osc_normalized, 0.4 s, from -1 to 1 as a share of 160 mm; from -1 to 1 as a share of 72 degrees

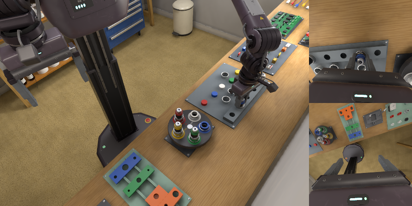R 394 -205 1258, 0 0 -100, 0 -100 0, 110. L 505 354 899, 0 0 -100, 4 -100 0, 27. Base. Camera 813 -184 1581, -58 29 -76, 55 83 -10

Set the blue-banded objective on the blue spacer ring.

[0.000, 0.000, 0.000, 0.000, 0.000, 0.000, -1.00, 0.000, -0.037, 0.289, 0.000, -0.001, 0.013, 1.00, 0.000, 0.000, 0.000]
